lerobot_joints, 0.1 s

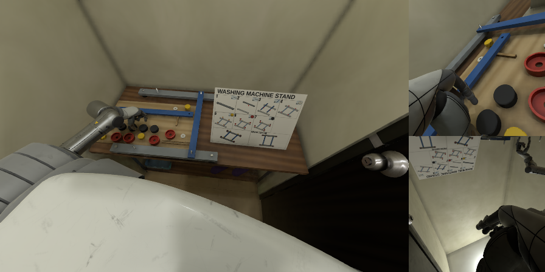R joints -58 13 -19 94 -10 101 -120, 79 -290 192, 44 -35 82, 51 85 9, 104, tips 9 -10 133, 25 112 135, 7 113 135, -11 113 131. L joints -20 51 4 113 50 -51 1, 427 543 62, 0 1 -100, -99 15 0, 37, tips 13 -14 134, 16 -87 135, 7 -47 81, -11 -43 71. Torso joints 855. Base. Camera 113 28 719, 49 20 -85, 38 -93 0
{"right_j1.pos": -58.4, "right_j2.pos": 12.6, "right_j3.pos": -18.5, "right_j4.pos": 93.6, "right_j5.pos": -10.2, "right_j6.pos": 100.7, "right_j7.pos": -120.2, "right_grip.pos": 100, "right_thumb_x.pos": 8.7, "right_thumb_y.pos": -10.1, "right_thumb_z.pos": 133.0, "right_index_x.pos": 24.9, "right_index_y.pos": 112.4, "right_index_z.pos": 134.9, "right_middle_x.pos": 6.5, "right_middle_y.pos": 112.8, "right_middle_z.pos": 135.3, "right_ring_x.pos": -11.4, "right_ring_y.pos": 113.2, "right_ring_z.pos": 131.3, "left_j1.pos": -20.1, "left_j2.pos": 51.4, "left_j3.pos": 4.3, "left_j4.pos": 112.8, "left_j5.pos": 49.5, "left_j6.pos": -51.3, "left_j7.pos": 1.0, "left_grip.pos": 36, "left_thumb_x.pos": 12.6, "left_thumb_y.pos": -14.2, "left_thumb_z.pos": 134.0, "left_index_x.pos": 16.3, "left_index_y.pos": -87.5, "left_index_z.pos": 135.4, "left_middle_x.pos": 6.5, "left_middle_y.pos": -47.1, "left_middle_z.pos": 80.6, "left_ring_x.pos": -11.0, "left_ring_y.pos": -43.1, "left_ring_z.pos": 70.9, "t1.pos": 854.8, "forward.pos": 0.0, "left.pos": 0.0, "turn_left.pos": 0.0}

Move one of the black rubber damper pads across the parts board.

{"right_j1.pos": -58.4, "right_j2.pos": 12.6, "right_j3.pos": -18.5, "right_j4.pos": 93.6, "right_j5.pos": -10.2, "right_j6.pos": 100.7, "right_j7.pos": -120.2, "right_grip.pos": 100, "right_thumb_x.pos": 8.8, "right_thumb_y.pos": -9.9, "right_thumb_z.pos": 133.1, "right_index_x.pos": 24.9, "right_index_y.pos": 112.2, "right_index_z.pos": 134.9, "right_middle_x.pos": 6.5, "right_middle_y.pos": 112.7, "right_middle_z.pos": 135.4, "right_ring_x.pos": -11.4, "right_ring_y.pos": 113.0, "right_ring_z.pos": 131.4, "left_j1.pos": -19.4, "left_j2.pos": 50.3, "left_j3.pos": 2.5, "left_j4.pos": 110.1, "left_j5.pos": 49.3, "left_j6.pos": -49.3, "left_j7.pos": -1.1, "left_grip.pos": 36, "left_thumb_x.pos": 12.5, "left_thumb_y.pos": -14.4, "left_thumb_z.pos": 134.0, "left_index_x.pos": 16.3, "left_index_y.pos": -87.3, "left_index_z.pos": 135.4, "left_middle_x.pos": 6.5, "left_middle_y.pos": -47.1, "left_middle_z.pos": 80.7, "left_ring_x.pos": -11.0, "left_ring_y.pos": -43.1, "left_ring_z.pos": 70.8, "t1.pos": 854.9, "forward.pos": -0.1, "left.pos": 0.0, "turn_left.pos": 0.0}
